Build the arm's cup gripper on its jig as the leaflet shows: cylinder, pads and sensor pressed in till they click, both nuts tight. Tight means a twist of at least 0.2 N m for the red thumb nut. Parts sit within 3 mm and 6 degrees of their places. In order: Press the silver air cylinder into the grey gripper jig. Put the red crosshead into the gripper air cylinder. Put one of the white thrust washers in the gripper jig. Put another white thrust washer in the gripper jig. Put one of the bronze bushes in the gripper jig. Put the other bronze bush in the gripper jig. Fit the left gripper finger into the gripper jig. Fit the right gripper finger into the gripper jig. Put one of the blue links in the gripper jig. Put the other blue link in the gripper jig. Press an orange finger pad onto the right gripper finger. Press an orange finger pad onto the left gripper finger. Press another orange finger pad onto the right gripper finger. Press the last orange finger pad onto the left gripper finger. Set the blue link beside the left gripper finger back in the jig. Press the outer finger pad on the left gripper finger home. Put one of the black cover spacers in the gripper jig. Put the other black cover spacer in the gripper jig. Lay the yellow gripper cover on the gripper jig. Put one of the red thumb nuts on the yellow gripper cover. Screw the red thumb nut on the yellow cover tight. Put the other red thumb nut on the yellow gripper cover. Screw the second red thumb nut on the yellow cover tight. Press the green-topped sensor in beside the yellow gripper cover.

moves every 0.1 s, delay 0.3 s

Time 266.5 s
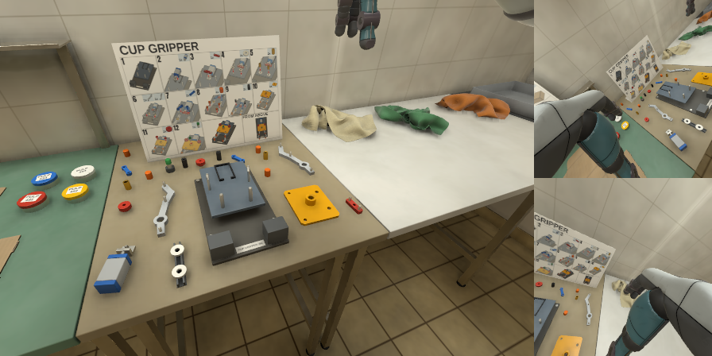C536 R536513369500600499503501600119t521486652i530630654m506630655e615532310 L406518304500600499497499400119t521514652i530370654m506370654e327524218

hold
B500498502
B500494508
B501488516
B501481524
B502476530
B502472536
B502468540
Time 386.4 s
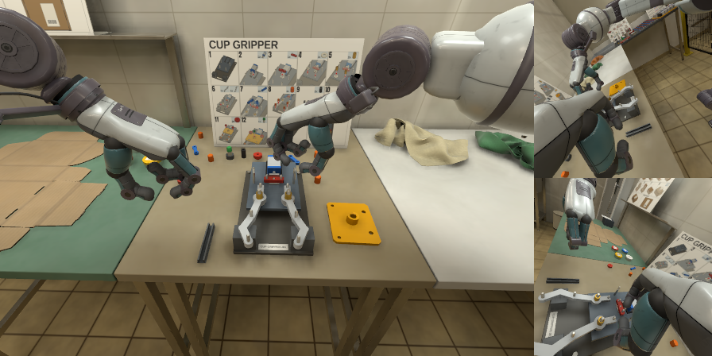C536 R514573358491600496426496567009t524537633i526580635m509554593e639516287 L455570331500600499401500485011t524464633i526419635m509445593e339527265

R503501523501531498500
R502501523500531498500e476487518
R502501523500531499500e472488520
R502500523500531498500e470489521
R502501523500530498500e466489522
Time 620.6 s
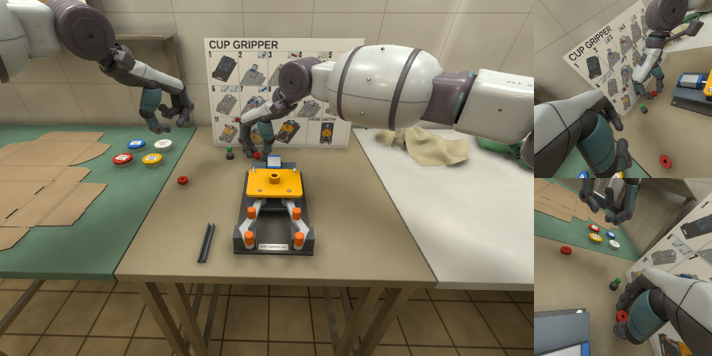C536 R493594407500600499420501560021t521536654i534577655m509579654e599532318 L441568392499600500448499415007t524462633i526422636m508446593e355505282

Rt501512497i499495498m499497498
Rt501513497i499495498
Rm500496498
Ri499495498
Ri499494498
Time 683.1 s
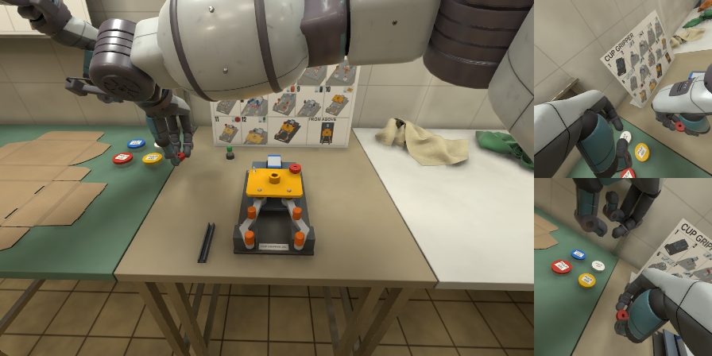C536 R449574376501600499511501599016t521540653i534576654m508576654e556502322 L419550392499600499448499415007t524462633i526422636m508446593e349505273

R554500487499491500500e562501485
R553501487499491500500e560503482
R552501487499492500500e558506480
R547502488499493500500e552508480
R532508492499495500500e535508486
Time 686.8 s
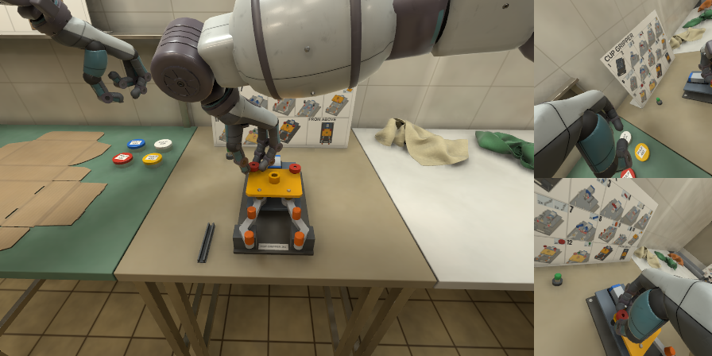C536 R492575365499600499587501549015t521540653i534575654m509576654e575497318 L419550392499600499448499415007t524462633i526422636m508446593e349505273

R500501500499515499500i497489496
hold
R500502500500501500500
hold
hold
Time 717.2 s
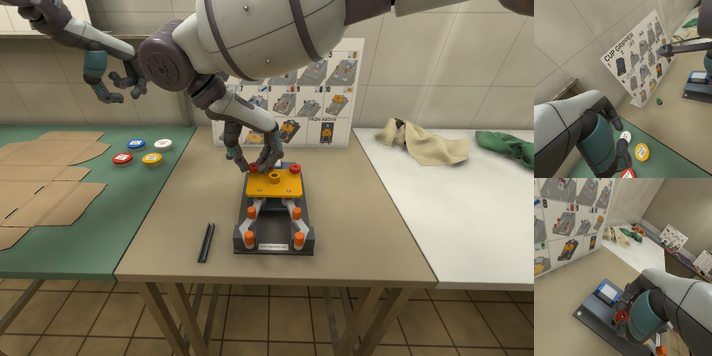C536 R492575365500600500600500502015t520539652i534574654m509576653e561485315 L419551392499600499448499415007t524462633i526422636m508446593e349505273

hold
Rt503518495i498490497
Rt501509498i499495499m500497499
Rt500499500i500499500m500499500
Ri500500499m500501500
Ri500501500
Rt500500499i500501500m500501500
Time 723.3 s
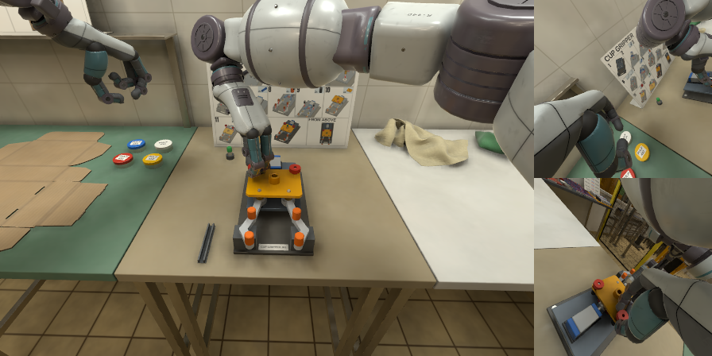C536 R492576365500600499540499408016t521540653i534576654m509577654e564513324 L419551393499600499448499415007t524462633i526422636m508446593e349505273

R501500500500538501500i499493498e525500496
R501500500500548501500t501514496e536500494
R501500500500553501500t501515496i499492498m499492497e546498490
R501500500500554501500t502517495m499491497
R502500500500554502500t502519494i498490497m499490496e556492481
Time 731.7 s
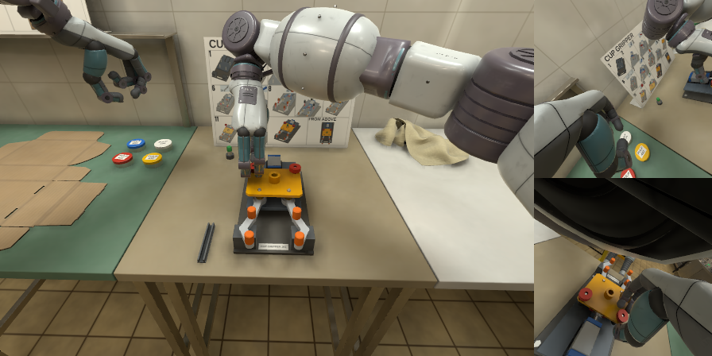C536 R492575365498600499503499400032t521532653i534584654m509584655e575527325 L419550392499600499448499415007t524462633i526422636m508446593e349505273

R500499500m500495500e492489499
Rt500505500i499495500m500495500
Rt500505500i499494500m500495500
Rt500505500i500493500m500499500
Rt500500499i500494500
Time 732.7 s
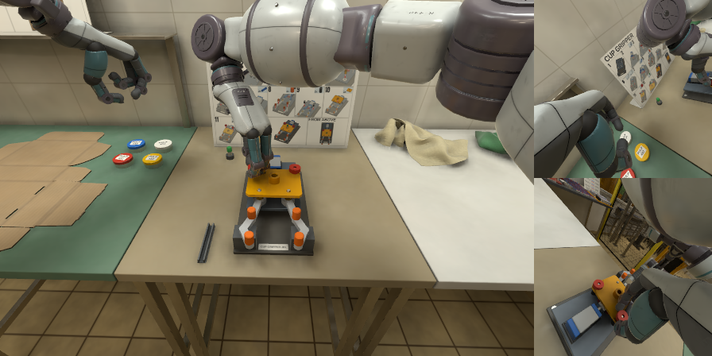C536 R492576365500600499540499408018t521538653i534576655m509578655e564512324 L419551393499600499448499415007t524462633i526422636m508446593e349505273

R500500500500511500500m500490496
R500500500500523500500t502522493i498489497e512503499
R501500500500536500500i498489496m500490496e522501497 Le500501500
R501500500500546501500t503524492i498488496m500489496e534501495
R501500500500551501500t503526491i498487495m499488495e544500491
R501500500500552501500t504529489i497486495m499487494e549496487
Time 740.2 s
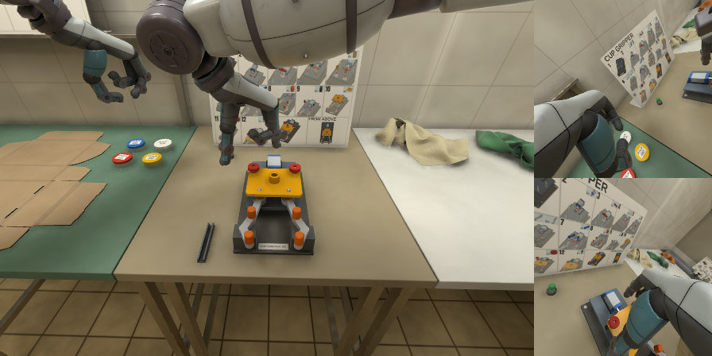C536 R492566365500600499586501551076t522493654i524624655m508554599e574487314 L419550392499600499448499415007t524462633i526422636m508446593e349504273

hold
Rt500502500i500492502
Rt500505501i500488502
Rt500508501i500486501
Rt500509501i500489500
Rt500510500i500490500
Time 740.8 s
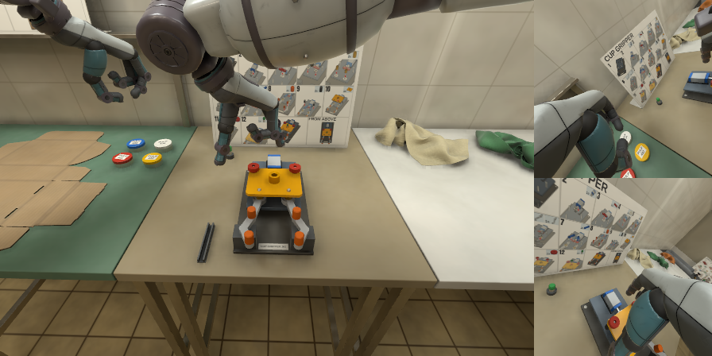C536 R492566365500600499586501551083t522487652i522627653m509554593e574487314 L419550392499600499448499415007t524462633i526422636m508446593e349504273

Rt499510500i499490500
Rt499510500i499489500
Rt500510500i500489500
Rt500511500i500490500
Rt500511500i501490500
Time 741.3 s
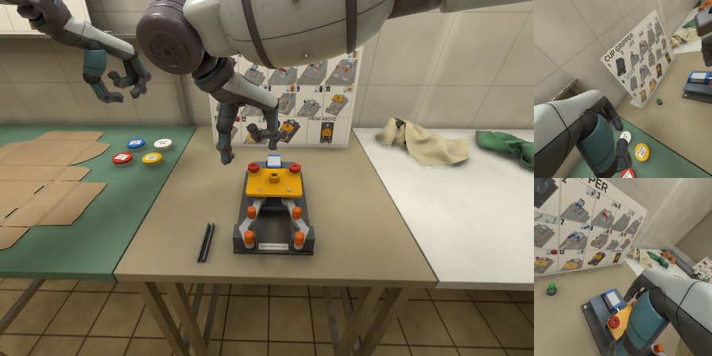C536 R492566365500600499586501551059t522501653i522607654m509554593e574487314 L419550392499600499448499415007t524462633i526422636m508446593e349504273

Rt500511500i501490500
Rt500511500i501489500
Rt500510500i500495500
Rt500510500i500496500
Rt500510500i500497500
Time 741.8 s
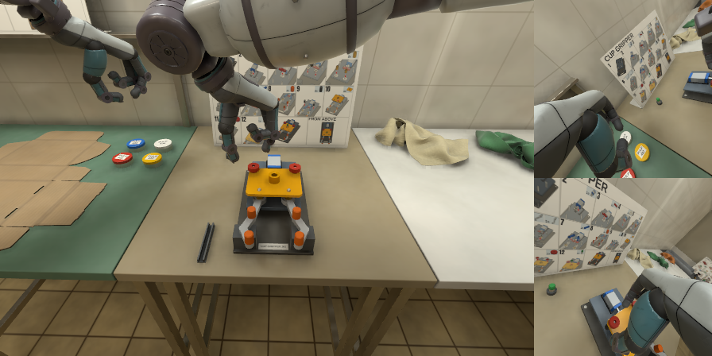C536 R492566365500600499586501551034t521518653i522590654m509554593e574487314 L419550392499600499448499415007t524462633i526422636m508446593e349504273

Rt501501500
Rt501509498i502487497m500500497
Rt500501500i500499500m500501500
Rt500501500i500501500
Rt501509498i501493498m500500499
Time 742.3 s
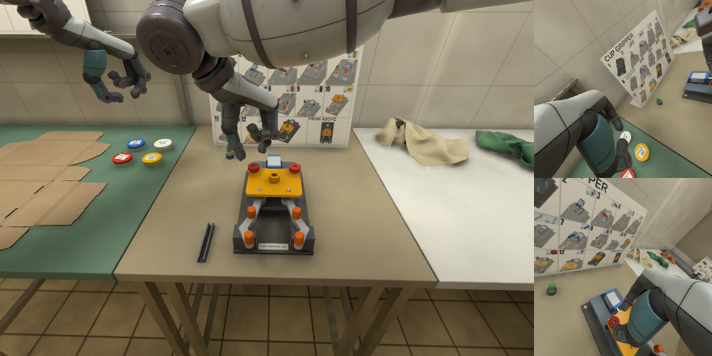C536 R492566365500600499586501551016t521531653i523582655m509554593e574487314 L419550392499600499448499415007t524462633i526422636m508446593e349504273

Rt500501501i500503501m499500500
R498501504500498500500t500504500i500499500
R497503510500495500500t499496501i499507502m500500501
R495504514500492500500
R494504515500490500500
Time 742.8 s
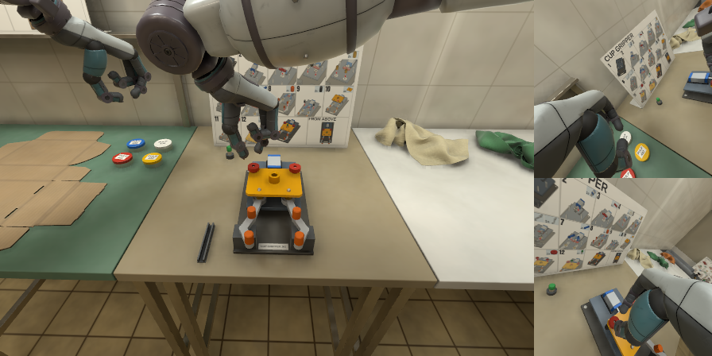C536 R492566365500600499586501551005t522539652i524574653m509554592e574487314 L419550392499600499448499415007t524462633i526422636m508446593e349504273

R494504515501490500500
R494504516501490500500
R494504516500490500500e500502501
R494505516500490501500
R494505516501490501500
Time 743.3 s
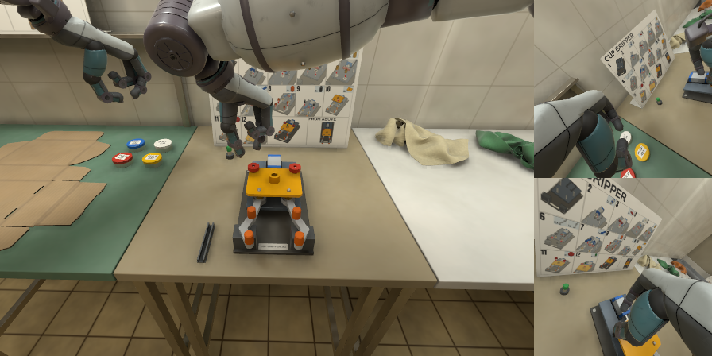C536 R490568371500600499578501563012t522535653i523581655m509554593e573490315 L419550392499600499448499415007t524462633i526422636m508446593e349504273

R494505515501490500500
R494504516501490500500
R494505516501490501500
R494505515500490501500
R494505516500490500500e500503501
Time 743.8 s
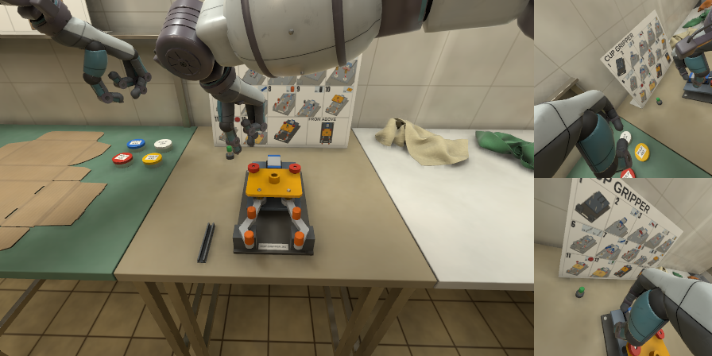C536 R486570380501600498565501576012t522535653i523581655m509554593e573492317 L419550392499600499448499415007t524462633i526422636m508446593e349504273

R494504516501491500500
R494504515501491501500
R494505516501490501500
R495505516501490501500
R494505516500490501500
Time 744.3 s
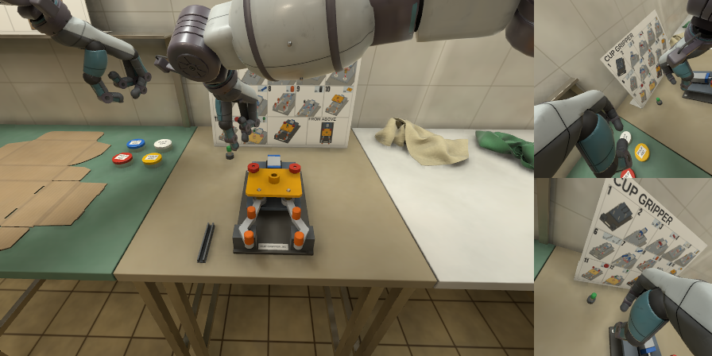C536 R483573389501600499550501587012t522535653i523581655m509554593e572495318 L419550392499600499448499415007t524462633i526422636m508446593e349504273

R494505516500490500500
R494505515501490500500e499505502
R494504515501490501500
R494504516500490501500
R494505516500490501500
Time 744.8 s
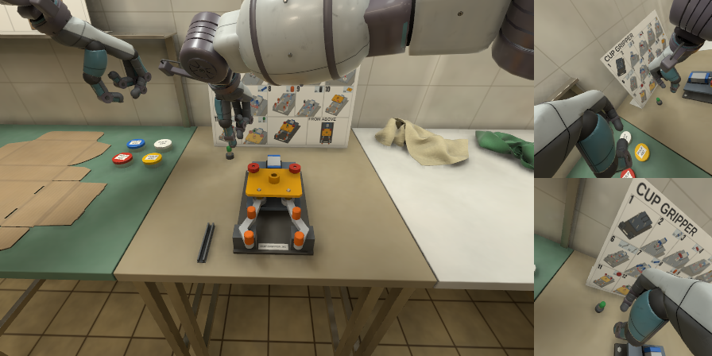C536 R480575397501600498533501594012t522535653i523581655m509554593e572500320 L419550392499600499448499415007t524462633i526422636m508446593e349504273

R495504514501492500500
R496503511501493500500
R497501506
hold
hold
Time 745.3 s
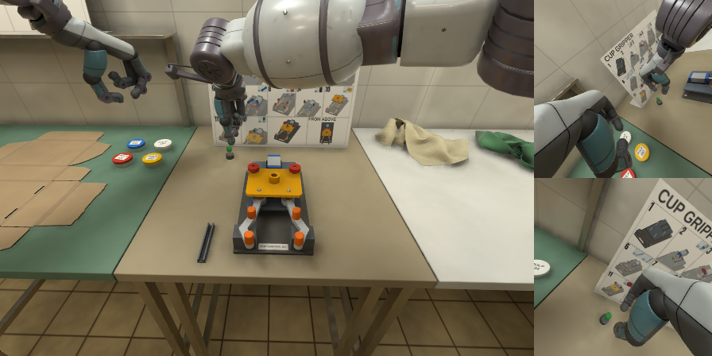C536 R477578406501600499516501599012t522535653i523581655m509554593e571504321 L419550392499600499448499415007t524462633i526422636m508446593e349504273

R501500500
R500501501
R497507501
R494513500e495505502
R493518501e494506502
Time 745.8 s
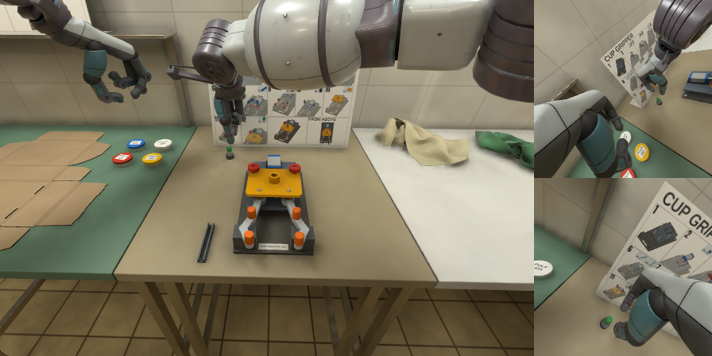C536 R476578407501600499512501599012t522535653i523581655m509554593e571505322 L419550392499600499448499415007t524462633i526422636m508446593e349504273

R494518501e493507503
R496517500e496509503
R498513500e498507502
R500509500e499503501
hold
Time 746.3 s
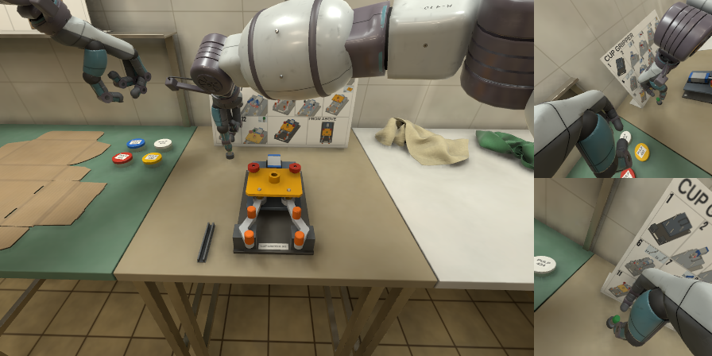C536 R473585408501600499512501599012t522535653i523581655m509554593e568508323 L419550392499600499448499415007t524462633i526422636m508446593e349504273

hold
Rt500501500i500498500
Rt500505500i501495500
Ri501495500
Rt500504500i501494500
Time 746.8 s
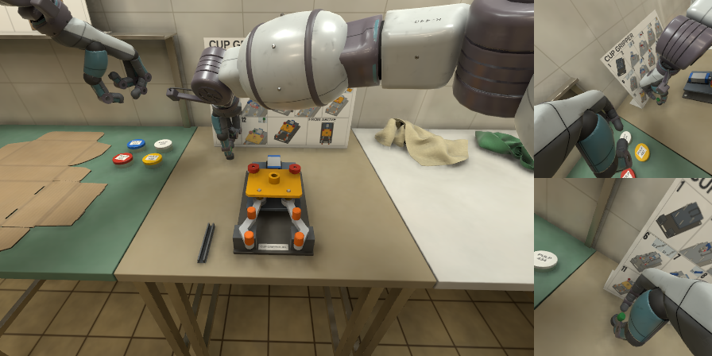C536 R473589408501600499512501599012t522535653i523581655m509554593e568510323 L419551393499600499448499415007t524462633i526422636m508446593e349505273

Rt500503500i500495500
Rt500503500i500495500
Rt500499500i500499500
Rt500503499i501496498
R500500500500499501500t500506498i501493497m500500496
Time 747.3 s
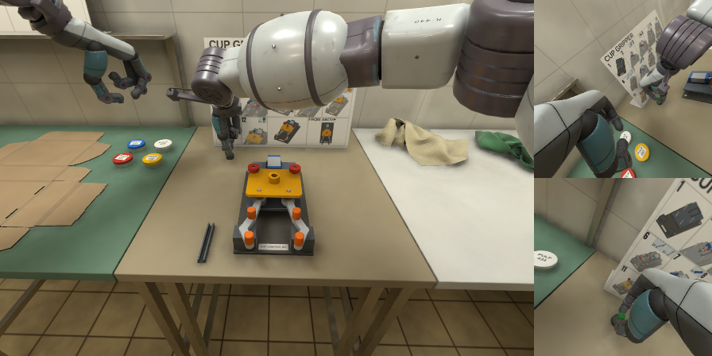C536 R473589408501600499512501599004t522540653i524574655m509554593e568510323 L419551392499600499448499415007t524462633i526422636m508446593e349505273

Rt501509497i501491497
R500500500500500500500m500500496
Rt501508498m500500496
Rm500500496
Rm500500496
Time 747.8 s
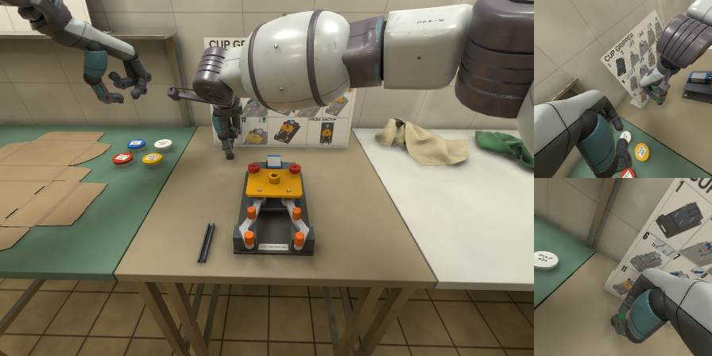C536 R473589408500600499511501599002t521541653i524572654m509554589e568510323 L419551392499600499448499415007t524462633i526422636m508446593e349505273

hold
Rm500500496
R500497500
R500495500m500500496
R500491500
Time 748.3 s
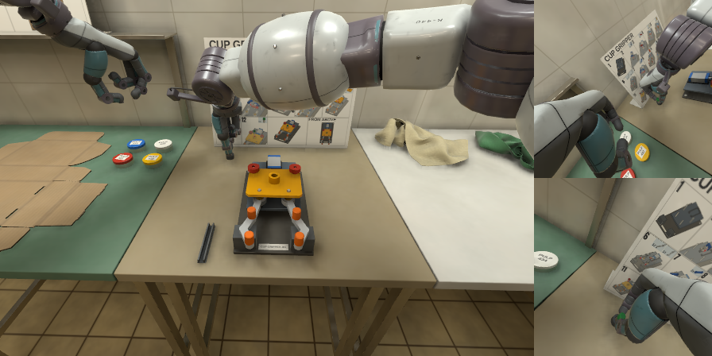C536 R473589408500600499512501599001t521541652i524572654m509555584e568510323 L419551392499600499448499415007t524462633i526422636m508446593e349505273

R501488500
R501484500
R500481500t502508498m500501499
R500472500e499485496
R501463498e502479493
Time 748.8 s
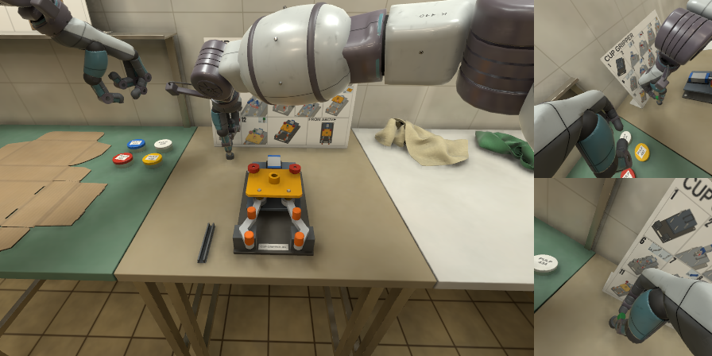C536 R473585408500600499512501599001t521541653i524572654m509555579e569508323 L419551392499600499448499415007t524462633i526422636m508446593e349505273

R506459489500498500500e512478491
R513463478500497500500e524478488
R521476468500496500500e536483486
R525489461499494500500e542489485
R526498459499494500500e544493484
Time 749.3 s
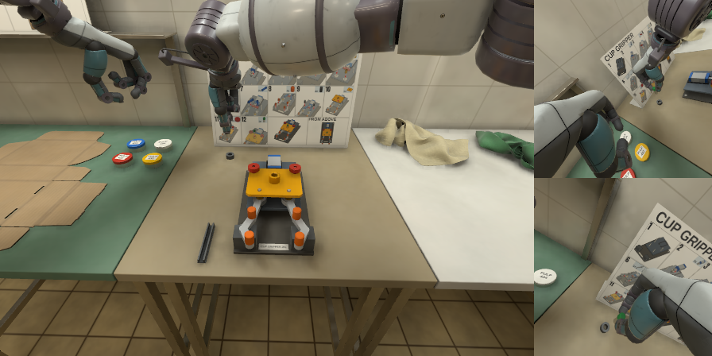C536 R474569406500600499510501599002t521541653i524572654m509556578e571500320 L419550392499600499448499415007t524462633i526422636m508446593e349504273

R526500458499494500500e543495483
R526501457499494500500e541496482
R527501457499493500500e541497480
R527501457498493500500e540498479
R526502457498494500500e540507481
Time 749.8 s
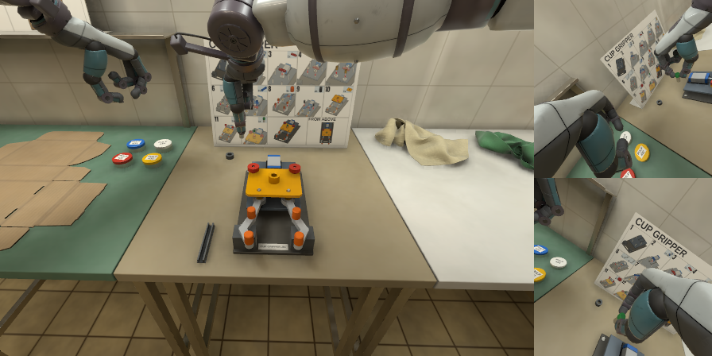C536 R486562386500600500501500600002t521541653i524572654m509556578e592494312 L419550392499600499448499415007t524462633i526422636m508446593e349504273

R524502460499494500500e538519485
R523504464499495499500e534519486
R516509476498497499500e522511490
R507513489498498500500e508506496
R501510497e503505500
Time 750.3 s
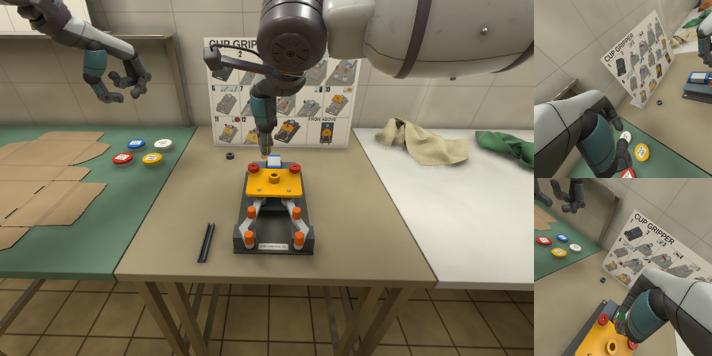C536 R500562363499600501489499599002t521541653i524572654m509556578e614497301 L419550392499600499448499415007t524462633i526422636m508446593e349505273

Re499502501
R500501500
hold
hold
hold
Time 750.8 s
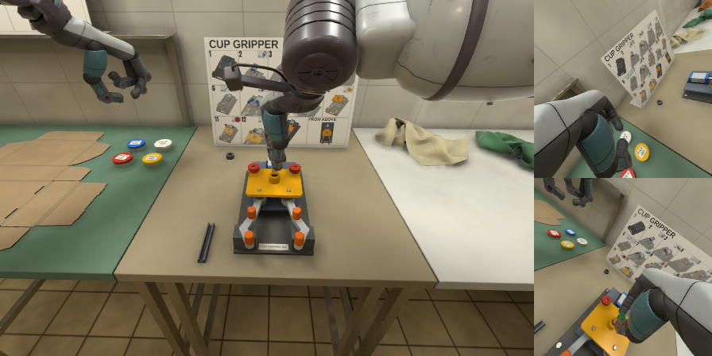C536 R504566357500600499486501599002t521541653i524572654m509556578e620500298 L419550392499600499448499415007t524462633i526422636m508446593e349504273

R499501500500500498500
R498502501
R499502501500500498500
R501502501
R500501500
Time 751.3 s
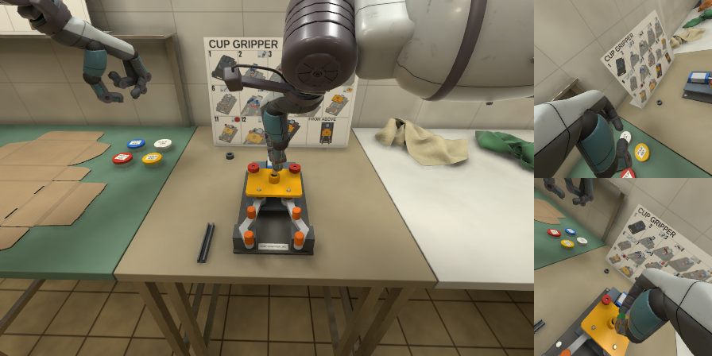C536 R504566356501600499485501599002t521541653i524572654m509556578e619500299 L419550392499600499448499415007t524462633i526422636m508446593e349504273

hold
hold
R499500499
R500501499
hold
R501501500
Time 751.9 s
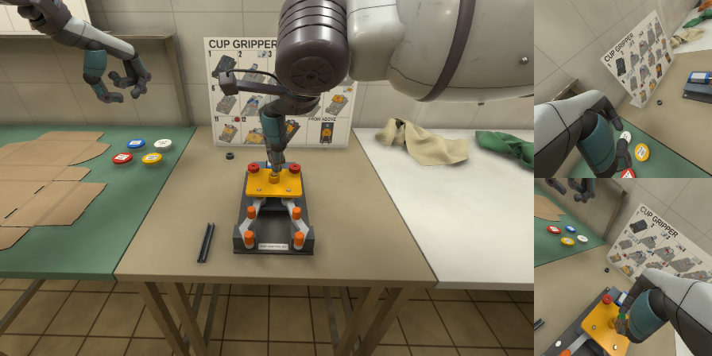C536 R504567357502600499486501599002t521541653i524572654m509556578e618500300 L419550392499600499448499415007t524462633i526422636m508446593e349504273

R501500501
R501501501
R500502500
R499503500
hold
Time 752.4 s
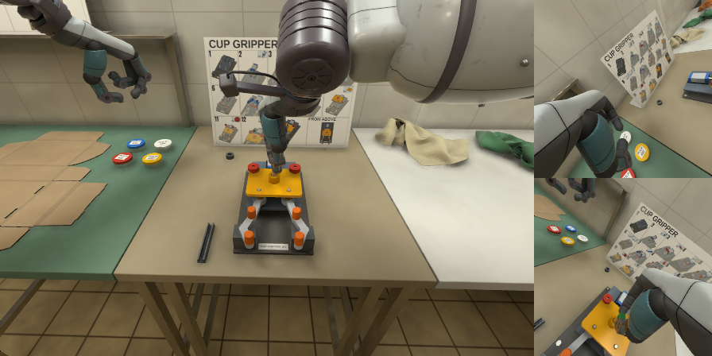C536 R504568357502600499485501599002t521541653i524572654m509556578e618500300 L419550392499600499448499415007t524462633i526422636m508446593e349504273

R500501500
hold
hold
R500500500
hold
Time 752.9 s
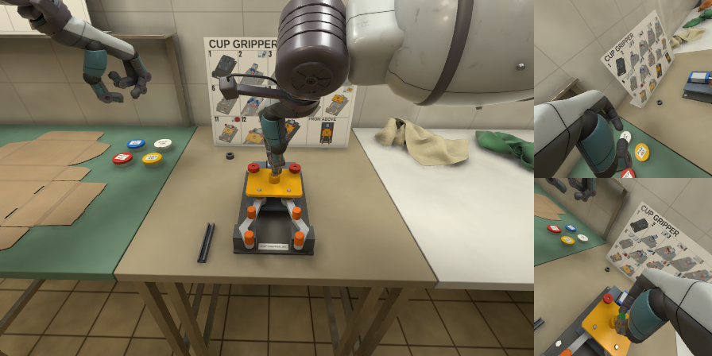C536 R504569357502600499485501599002t521541653i524572654m509556578e618501300 L419550392499600499448499415007t524462633i526422636m508446593e349504273

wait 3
R500503500
R500506500t503514496i502487496m500500501
R500505500t504521493i504480493
Rt504522493i504480492
Ri503479492
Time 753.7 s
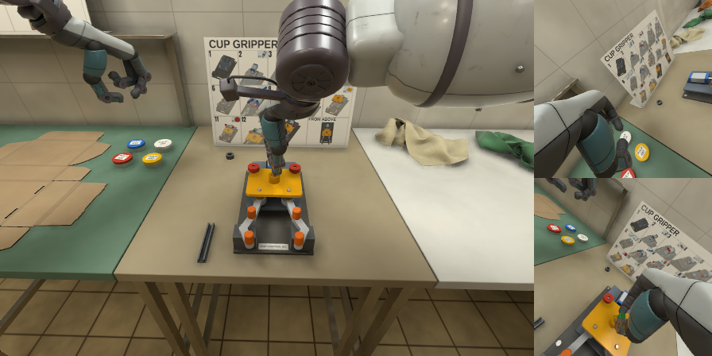C536 R504569357502600499485501599002t521541653i524572654m509556578e618501300 L419550392499600499448499415007t524462633i526422636m508446593e349504273

hold
hold
hold
R500502500
R500504500
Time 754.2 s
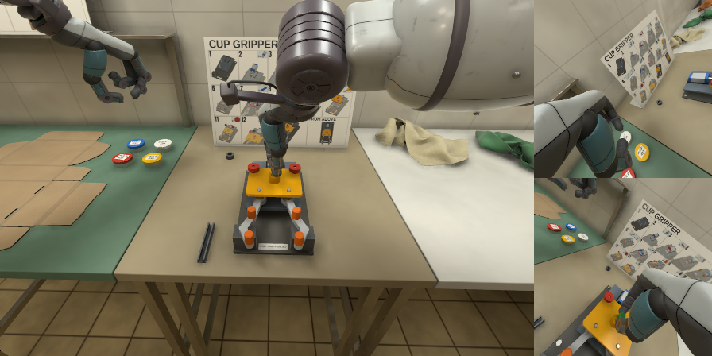C536 R504570357502600499485501599001t521543652i524571655m509556579e618502300 L419550392499600499448499415007t524462633i526422636m508446593e349504273

R500505500
R500504500
hold
hold
R500504501
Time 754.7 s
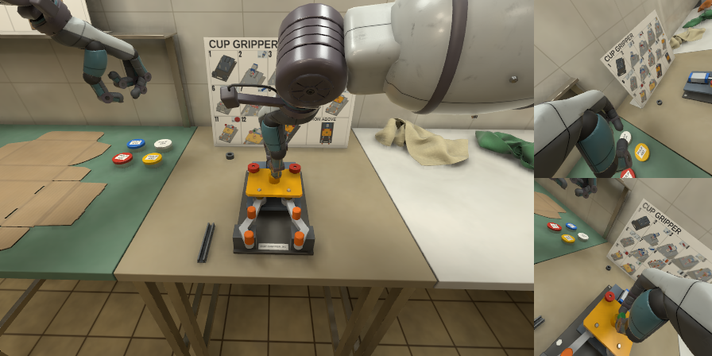C536 R504571357502600499485501599001t521543652i524571655m509556579e618502301 L419550392499600499448499415007t524462633i526422636m508446593e349504273

R500505500
hold
hold
R500501501
R500498500e500497499
R500498500e501495498
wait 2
R500500500
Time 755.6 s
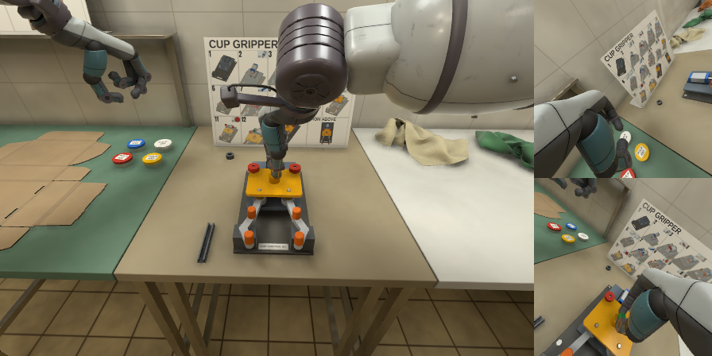C536 R504571357502600499486501599001t521542653i524571655m509556579e618502301 L419550392499600499448499415007t524462633i526422636m508446593e349504273

hold
R500501500
Rt504517494i503484494
Rt501506498i501495498
Rt500499500i500501500
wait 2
Rt501500500i500501500
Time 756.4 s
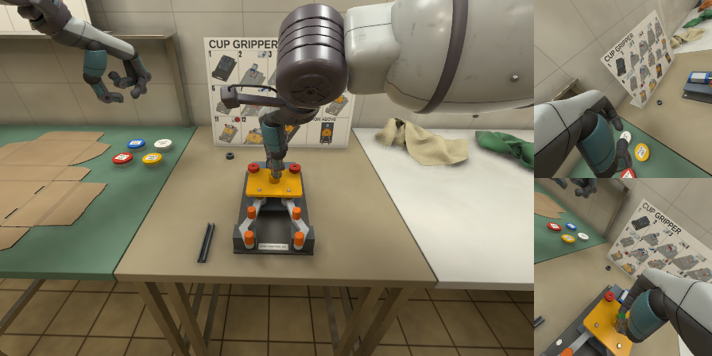C536 R504571357502600499486501599001t521542653i524571655m509556579e618502300 L419550392499600499448499415007t524462633i526422636m508446593e349504273

Rt500497500i499503500
Rt501495500i499507500m500499503
Rt500495500m500498505
Rt500498500m500497506
Rt500501500i500501500m500500508
hold
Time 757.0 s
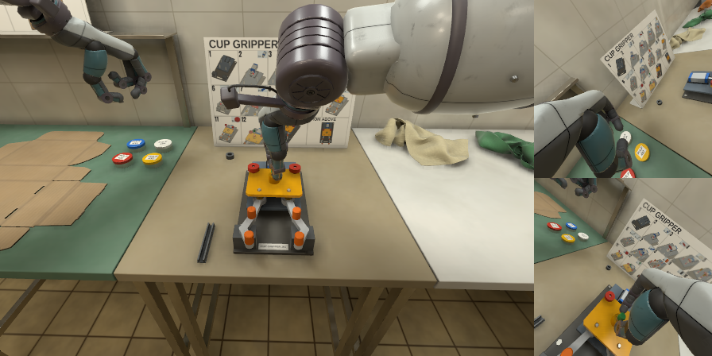C536 R504571357502600499486501599009t521536653i523577655m509555581e618502300 L419550392499600499448499415007t524462633i526422636m508446593e349504273

Rm500502504
Rm500500503
Rm500500503
R500498500
R500490500
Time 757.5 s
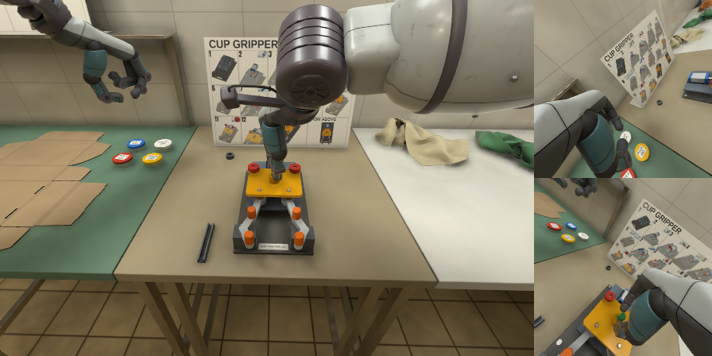C536 R504571357502600499486501599010t522536653i523580655m509554591e618502300 L419550392499600499448499415007t524462633i526422636m508446593e349504273

R503480500
R514470498
R527466497
R544476495500500501500e538513473
R557490494
R563500494
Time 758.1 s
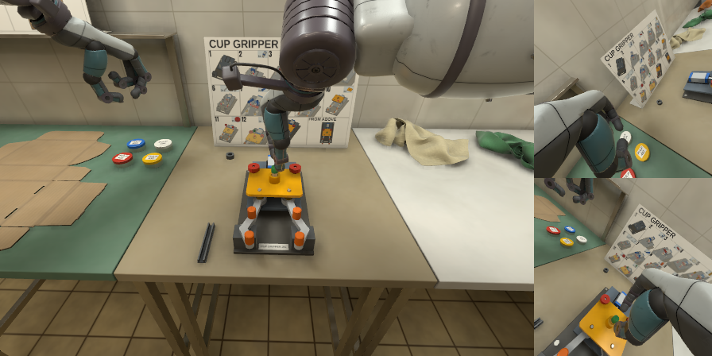C536 R507564356502600499486501599010t522537653i523580655m509554593e621499297 L419550392499600499448499415007t524462633i526422636m508446593e349504273

R562500494500500501500e545519455
R558500493e540516454
R552500494e531515460
R538501496e522511470
R525501498
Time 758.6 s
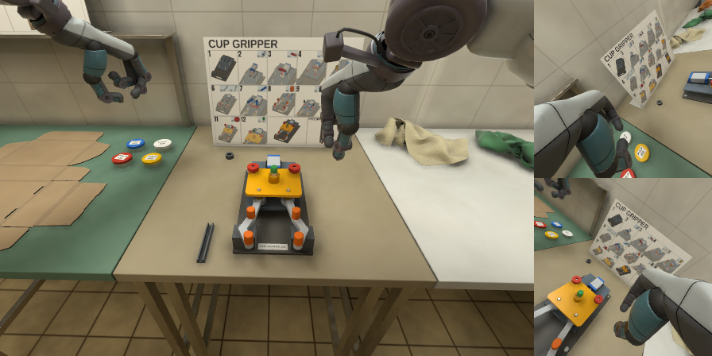C536 R535557353501600500485500599010t522537653i523580655m509554593e644508278 L419550392499600499448499415007t524462633i526422636m508446593e349504273

R512500499
R504500500
hold
hold
hold
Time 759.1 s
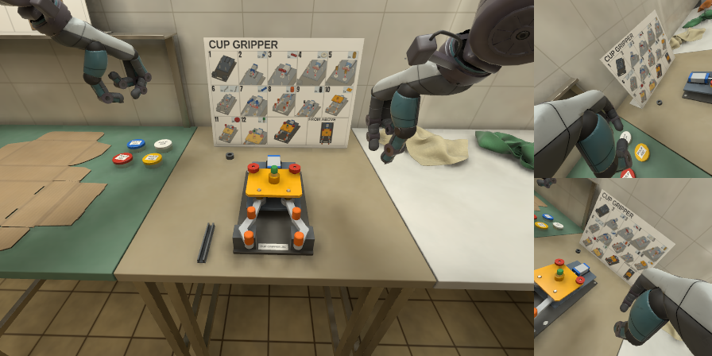C536 R553558351500600500485500599010t521537653i523580655m509554593e655514263 L419550392499600499448499415007t524462633i526422636m508446593e349505273

hold
hold
hold
hold
hold
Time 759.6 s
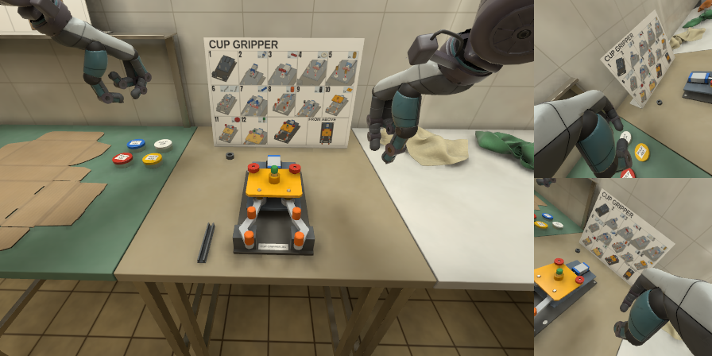C536 R553557351500600499485501599010t521537653i523580655m509554593e655514263 L419550392499600499448499415007t524462633i526422636m508446593e349505273

hold
hold
hold
hold
hold
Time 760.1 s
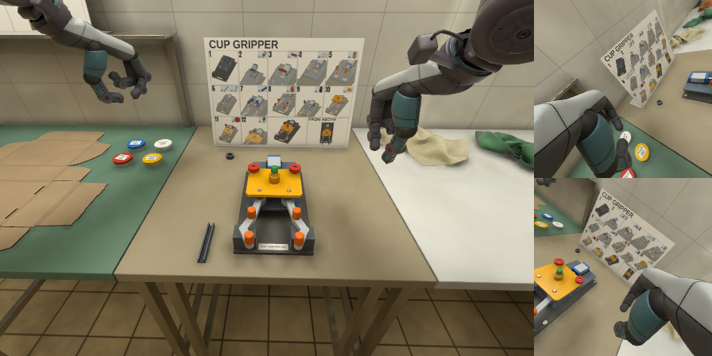C536 R553557351501600499485501599010t521537653i523580655m509554593e655514263 L419550392499600499448499415007t524462633i526422636m508446593e349504273

done
